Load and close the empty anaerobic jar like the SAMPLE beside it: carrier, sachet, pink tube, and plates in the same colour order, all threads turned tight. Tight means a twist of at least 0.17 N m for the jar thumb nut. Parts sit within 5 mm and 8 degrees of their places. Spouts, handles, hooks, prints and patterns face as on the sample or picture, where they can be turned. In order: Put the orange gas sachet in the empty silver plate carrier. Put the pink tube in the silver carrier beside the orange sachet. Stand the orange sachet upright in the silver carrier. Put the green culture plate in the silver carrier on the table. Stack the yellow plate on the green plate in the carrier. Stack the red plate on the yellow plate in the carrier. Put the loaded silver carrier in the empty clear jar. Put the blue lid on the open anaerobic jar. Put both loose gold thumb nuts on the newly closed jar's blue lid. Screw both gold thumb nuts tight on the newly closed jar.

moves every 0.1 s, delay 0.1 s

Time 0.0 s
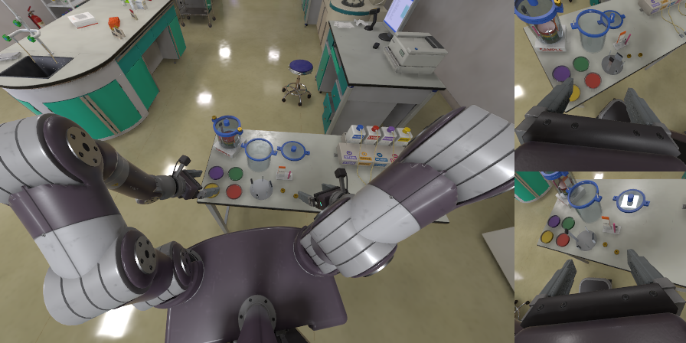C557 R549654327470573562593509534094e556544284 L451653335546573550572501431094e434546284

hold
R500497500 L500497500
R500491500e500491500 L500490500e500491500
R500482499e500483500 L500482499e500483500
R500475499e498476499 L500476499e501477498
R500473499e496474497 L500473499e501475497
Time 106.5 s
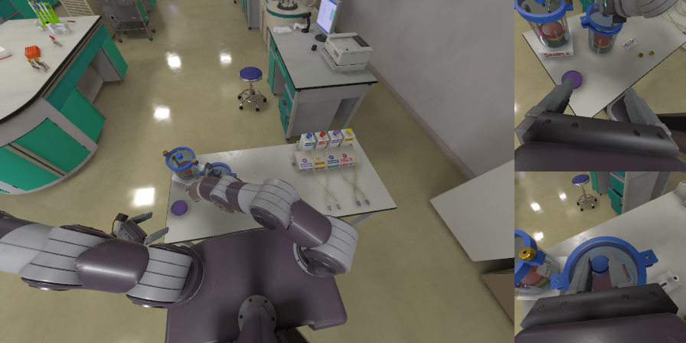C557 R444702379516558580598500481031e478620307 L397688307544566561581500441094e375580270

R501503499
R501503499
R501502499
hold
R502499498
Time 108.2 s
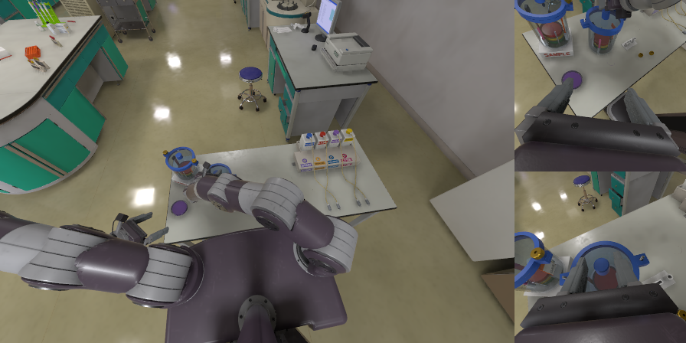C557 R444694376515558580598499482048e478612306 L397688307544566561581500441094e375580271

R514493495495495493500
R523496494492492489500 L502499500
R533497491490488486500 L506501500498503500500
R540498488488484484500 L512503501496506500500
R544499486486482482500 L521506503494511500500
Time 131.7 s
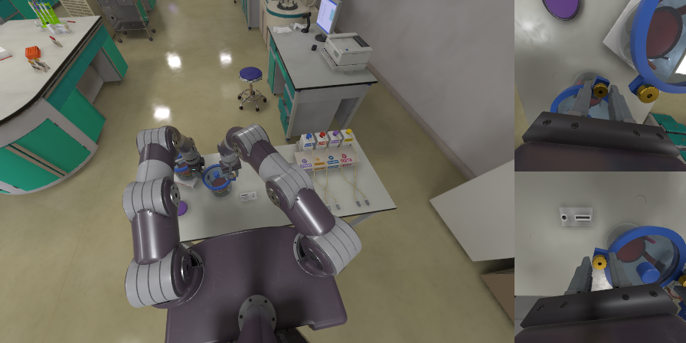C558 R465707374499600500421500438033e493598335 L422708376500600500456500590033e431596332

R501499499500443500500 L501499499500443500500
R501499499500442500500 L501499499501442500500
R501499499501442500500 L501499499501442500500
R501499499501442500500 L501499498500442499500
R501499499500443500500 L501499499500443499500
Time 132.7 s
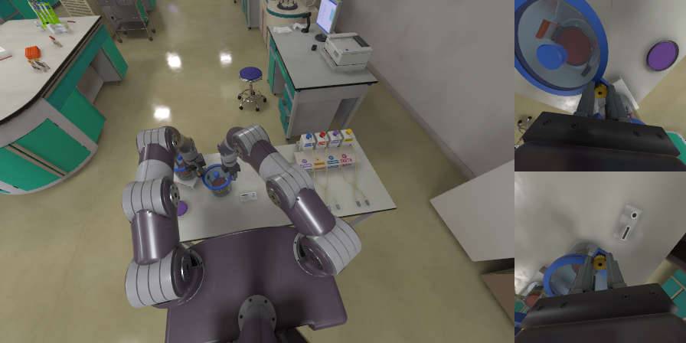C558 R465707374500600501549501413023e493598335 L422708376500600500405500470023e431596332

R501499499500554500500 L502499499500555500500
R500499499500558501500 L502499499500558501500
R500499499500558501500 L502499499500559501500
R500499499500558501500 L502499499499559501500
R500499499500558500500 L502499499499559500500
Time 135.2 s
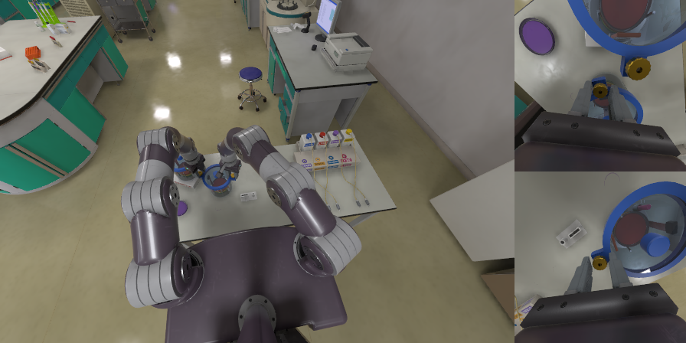C558 R465707374499600500400499507033e493599335 L422708376500600500528500596033e431597332

R501499499500442500500 L501499499501442499500
R501499499501442500500 L501498499500442499500
R501499499501442500500 L501499499500442499500
R501499499500442500500 L501499499500442500500
R501499499500442500500 L501499499500442500500
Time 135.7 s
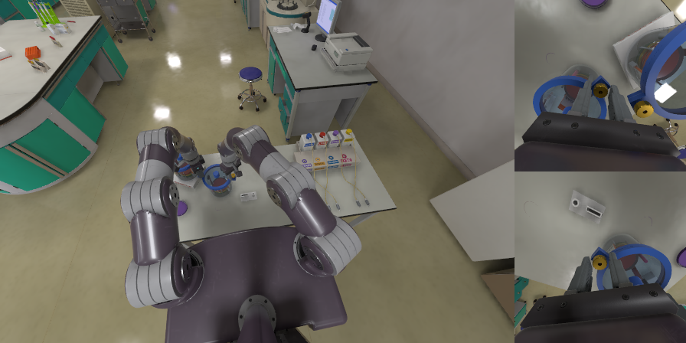C558 R465707374500600501444500417033e493599335 L422708376500600500431500572033e431597332

R501499499500442500500 L501499499500442500500
R501499499500442500500 L501499499500442500500
R501499499500444500500 L501499499501444499500
R502499499501449500500 L501499499501449499500
R501499499501460500488 L501498498500460500488
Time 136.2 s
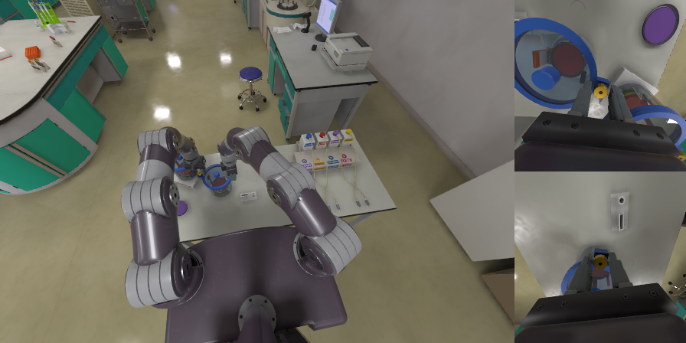C558 R465707374500600500542500409033e494599335 L422708376500600500402500478033e431597331

R501499498500491500500 L501498499500491500500
R501499498500524500500 L501499499500524500500
R501499499500546500500 L501499499500546500500
R501499499500554500500 L501499499500554501497
R501499499500557500500 L501499499500557501500
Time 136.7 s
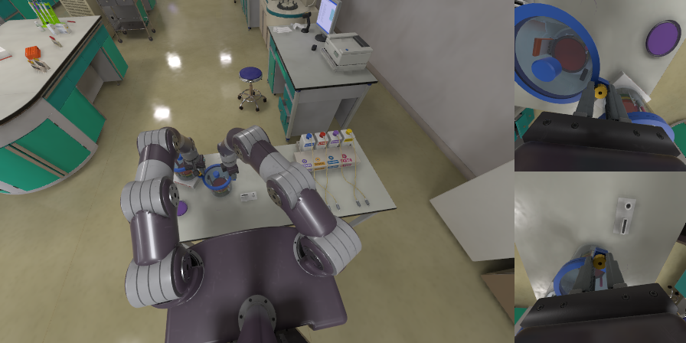C558 R465707374500600500512500401023e493599334 L422708376500600500400500509023e431597331

R501499499500558500500 L501499499500558501500
R501499498500558501500 L501499499500559501500
R501499498500558501500 L501499498500558501500
R501499498500558500500 L501499498499558501500
R501499499500558500500 L501499498499558501500
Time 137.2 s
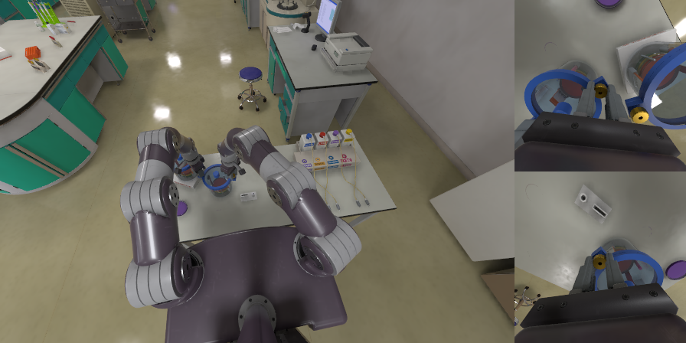C558 R465707374500600501427500432023e493599334 L422708376500600501448499586023e431597331

R501499499500558500500 L501499499500558500500
R501499499500558501500 L501499499500558500500
R500499499500558501500 L501499499500558501500
R500499499500557501500 L501499499500558501500
R500499499500557501500 L501499498500558501500
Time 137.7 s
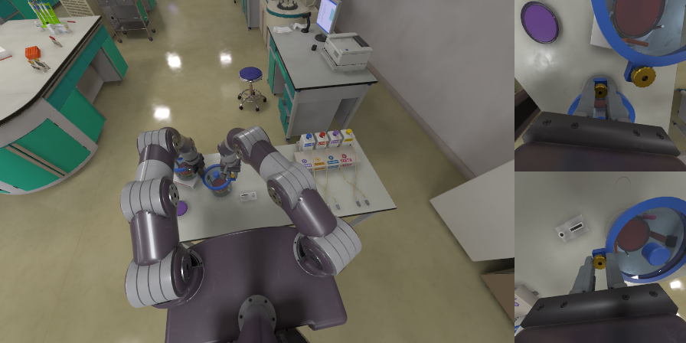C558 R465707374500600501404500529023e493599334 L422708376500600500549500587023e431597331

R499499499500554501500 L501499498500554500500
R499499499500535500500 L501499499499534500500
R499499499500514500500 L501499499500514500500
hold
hold
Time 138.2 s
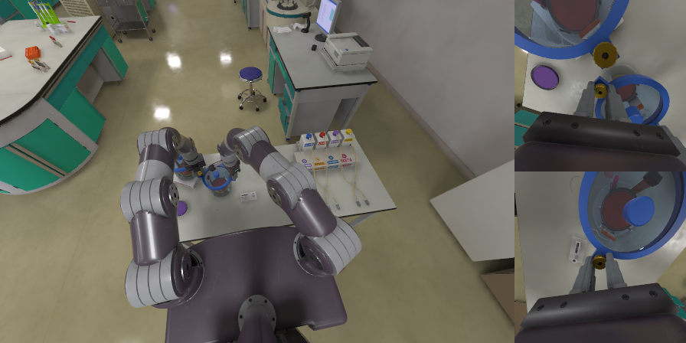C558 R466707374500600500439500580023e493599334 L422708376500600501591500542023e431597331

R501499499500500500500 L502499499500499500500
hold
hold
hold
R501499499500500500500
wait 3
R501499499500496501510 L502499499500496500510
R500499499500476501500 L502499499500482500500
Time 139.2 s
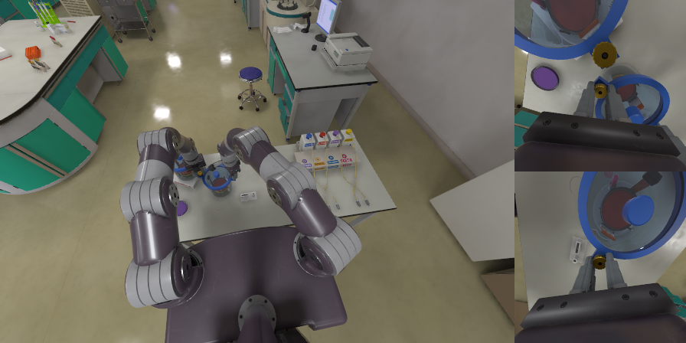C558 R466707374501600500438500579025e494599334 L422708376500600500590500544025e431597331

R500499500500455501500 L502499499500466500500
R500499499500444501500 L501498499500457500500
R501499499500442500500 L500498499500456500500
R501499499500442500500 L500499499501456500500
R501499499500442500500 L501499499501456499500
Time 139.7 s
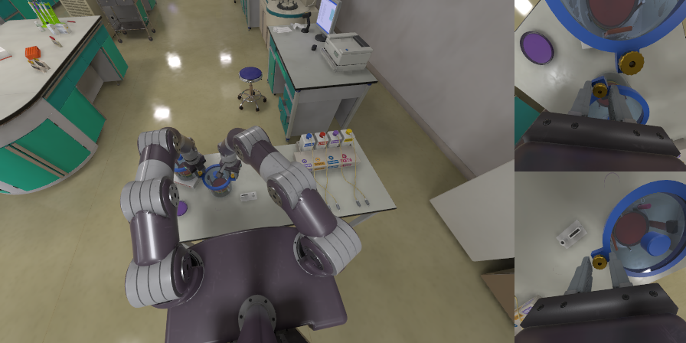C558 R465707374500600500400500497033e494600334 L422708376500600500540500592033e431597331

R501499499500442500500 L501499499500456499500
R501499499501441500500 L501498499500456500500
R501499499501442500500 L501499499500456500500
R501499499500442500500 L501499499500456500500
R501499499500443500500 L501499499500456500500
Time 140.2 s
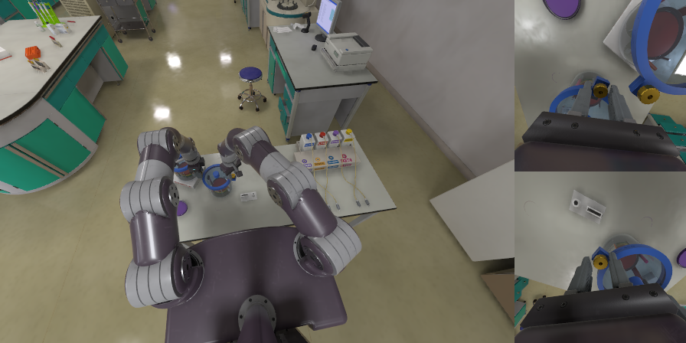C558 R465707374500600501444500417033e494599334 L422708376500600500470500595033e431598331

R501499499500442500500 L501499499501456500500
R501499499500442500500 L501499499501456500500
R501500499500443500500 L501498499500457499500
R501499499500448500500 L501498499500461499500
R501499499501460500488 L501499499500470500488
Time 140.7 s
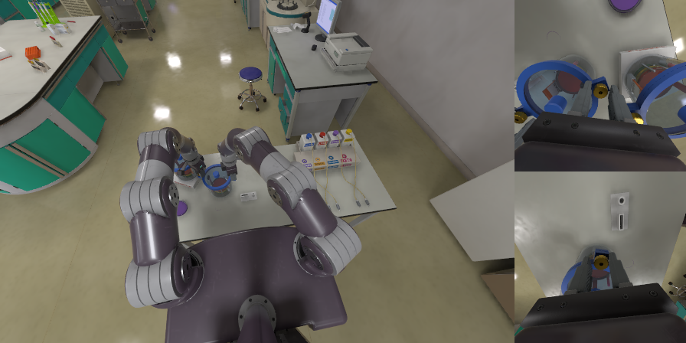C558 R465707374500600500550500413033e494600334 L422708377500600500408500540033e431597331

R501499499501491500500 L501499498500493500500
R501499498500524500500 L501499498500518500500
R501499499500546500500 L502499498500535500500
R501499499500554500500 L502499499500542501500
R501499499500557501500 L502499499500544501500
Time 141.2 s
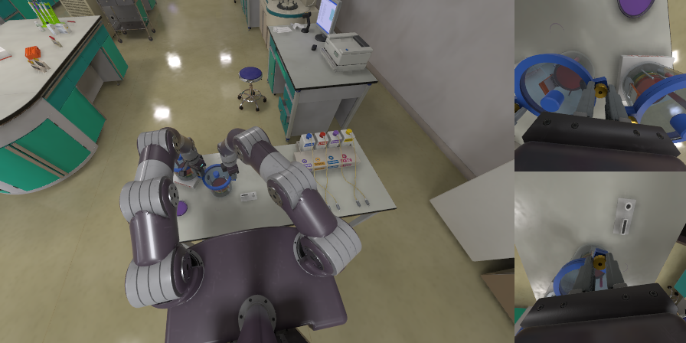C558 R465707374500600500513500401023e494600334 L422708376500600500424500565023e431597331

R501499499500558501500 L502499499500544501500
R501499499500558500500 L501499499500544500500
R501499498500558500500 L501499499500544500500
R501499498500558500500 L501499499500544501500
R501499499500558501500 L501499499500544501500
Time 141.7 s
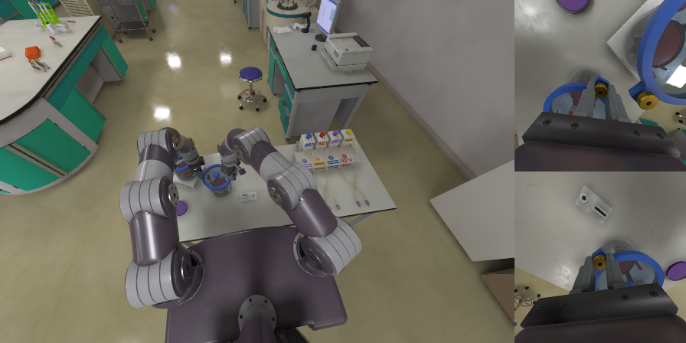C558 R465707374500600501421500439023e494600334 L422708376500600500494500600023e431598331

R501499499500558501500 L501499499500544501500
R501499499500558501500 L501499499500544500500
R501499499500558500500 L501499499500544500500
R500499499500558500500 L501499499500544501500
R500499499500558501500 L501499499500544501500
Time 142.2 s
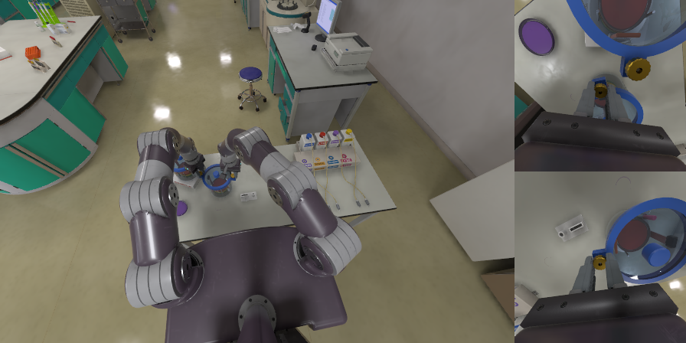C558 R465708374500600501404500528023e494600334 L422708376500600500561499579023e431598331

R500499499500555501500 L501499499500542501500
R500499499500535501500 L501499499500526500500
L502499499500510500500
hold
hold
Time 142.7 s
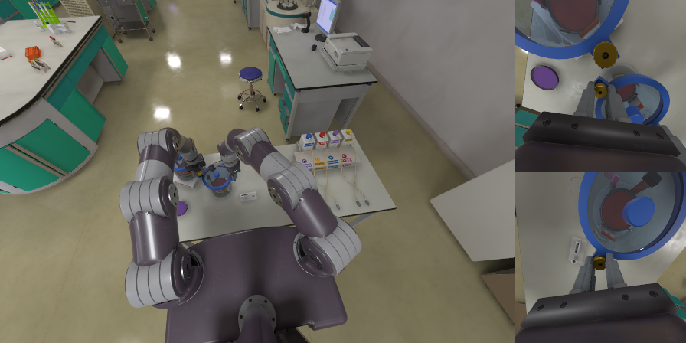C558 R465708374500600500439500579023e494600334 L422708376500600500591500542023e431598331

R500499499500476500510 L502499499500476500510
R500499499500453500500 L501499499500453500500
R501499499500443500500 L501499499500442499500
R501499499500442500500 L501499499501442499500
R501499499500442500500 L501499499501442500500
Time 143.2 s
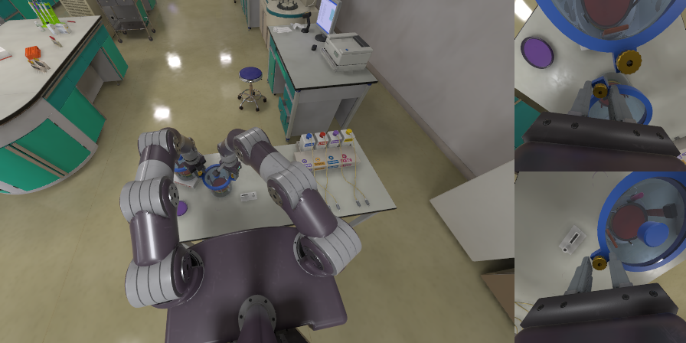C558 R465707374500600500402500518033e494600334 L422708376500600500538500592033e431598331

R501499499500442500500 L501499499500442500500
R502499499500442500500 L501498499500442500500
R501499499500442500500 L501498499500442500500
R501499499500442500500 L501499499501442499500
R501499499500443500500 L501499499501443499500
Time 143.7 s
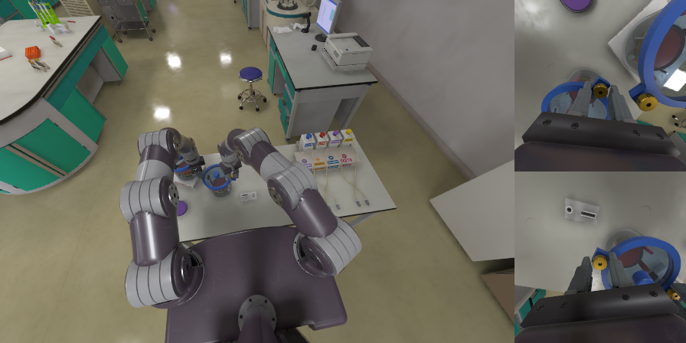C558 R465708374500600500428500431033e494600334 L422708376500600500448500585033e431598331

R501499499500442500500 L501499499500442500500
R501499499500442500500 L501499499500442500500
R501499499500442500500 L501499499500442499500
R501499499500443500500 L501498499501443499500
R501499498501449500500 L501499499501449500500
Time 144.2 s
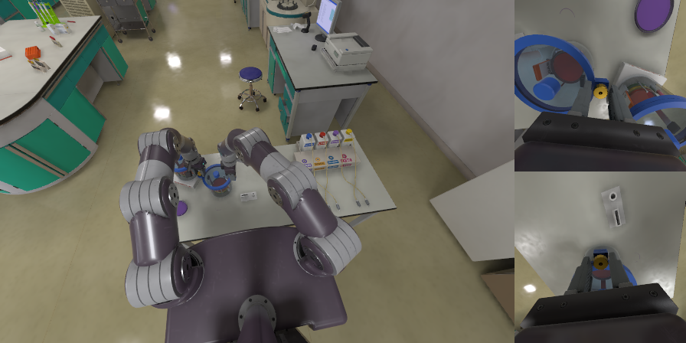C558 R465707374500600500533500406033e494600334 L422708376500600500401500487033e431598331

R501499498501460500488 L501499499500460500488
R501499499500491500500 L501499498500491500500
R501499500500523500500 L501499499500523500500
R501499500500545501500 L501499499500545500500
R501499499500554501500 L501499499500554501497
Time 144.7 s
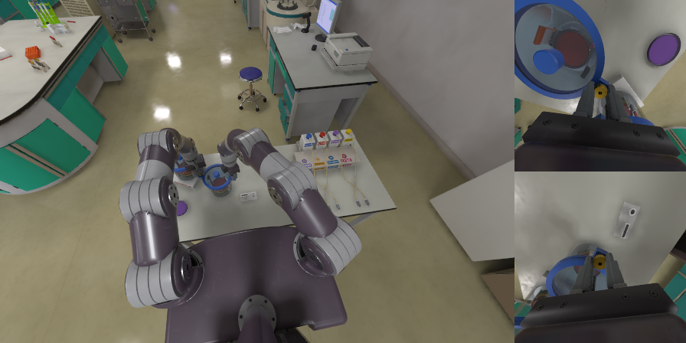C558 R465708374500600500542500409023e494600334 L422708377500600500402500478023e431598331

R501499499500558500500 L501499499500558501497
R501499499500558500500 L501499499499559501497
R501499499500558500500 L501499499499558501497
R501499498500558500500 L501499499500558501500
R501499498500558500500 L501499499500558500500
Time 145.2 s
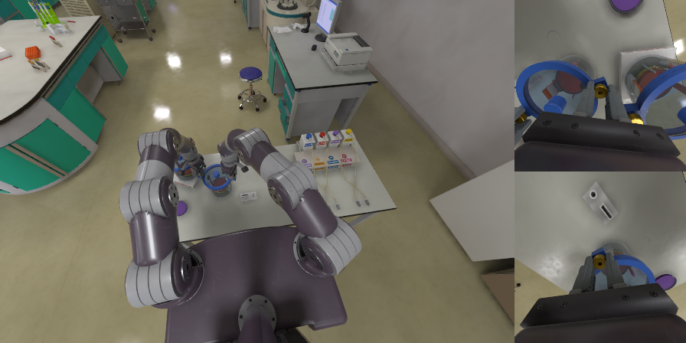C558 R465708374500600501443500418023e494600334 L422708376500600500432500573023e431598331

R501499499500558501500 L501499498500558500500
R501499499500558501500 L501499498500558501500
R501499499500558500500 L501499498500558501500
R500499499500558500500 L501499499500558501500
R500499499500558501500 L501499499500558501500
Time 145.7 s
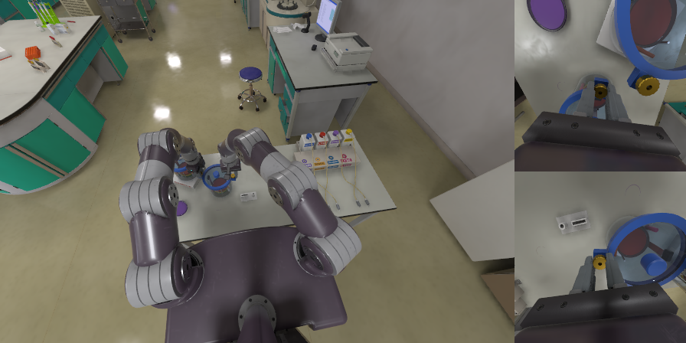C558 R465708374500600501400500508023e494600334 L422708376500600500529500596023e431598331

R500499499500558501500 L501499499500558501500
R500499499500555501500 L501499499499554500500
R500499499500535500500 L501499499499535500500
L501499499500514500500
R499499499500502501500
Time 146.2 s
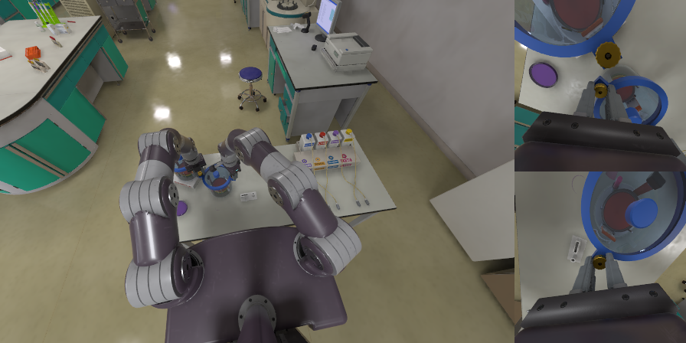C558 R466708374500600500439500579023e494601334 L422708376500600500591500542023e431598331

hold
hold
R499499499500476500510 L501499499500482500510
R499499500501453500500 L501499499500464500500
R500499500501442501500 L501499499501456500500
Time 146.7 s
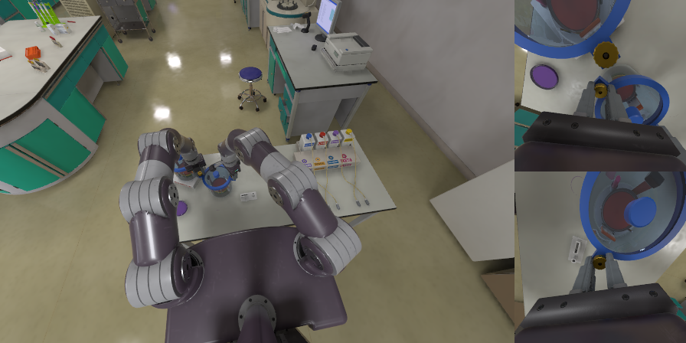C558 R465708374500600501418500557033e494601334 L422708376500600500578500563033e431598331

R501499499500441500500 L501499499501456500500
R501499498500442500500 L501499499500456500500
R501499498500442500500 L501499499500456499500
R502499499500442500500 L501498499501456499500
R501499500500442500500 L501498499501456500500
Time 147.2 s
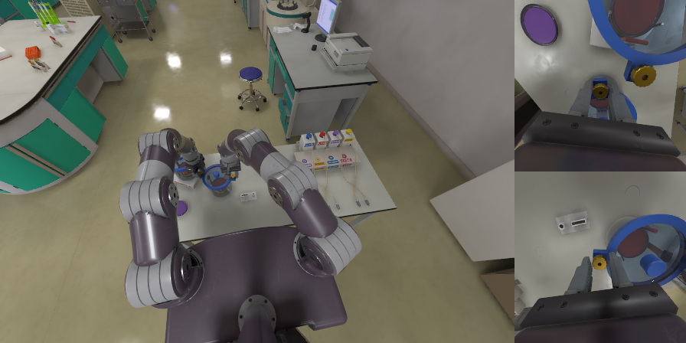C558 R465708374500600500410500457033e494600334 L422708377500600501509499600033e431598331

R501499499500442500500 L501499498500456500500
R501499499500443500500 L501499499500456500500
R501499499500442500500 L501499499500456500500
R501499499501442500500 L501499499500456499500
R501499499501442500500 L501499499500456499500
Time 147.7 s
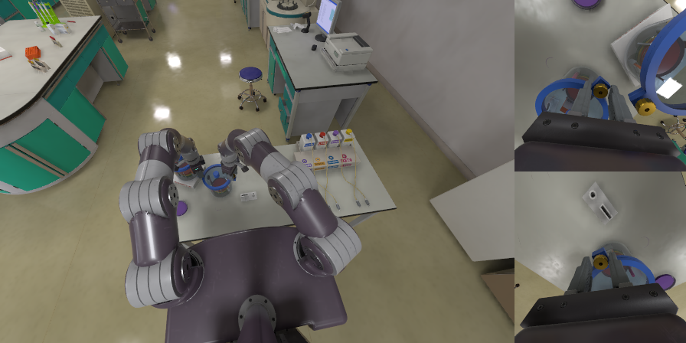C558 R465708374499600500493500400033e494601334 L422708376500600500435500576033e431598331

R501499499500443500500 L501499499500457500500
R501499499500449500500 L501499499500461500500
R501499499500460500488 L501499499501470500488
R501499499501491500500 L501498499500494500500
R501499499501524500500 L501498499500518500500
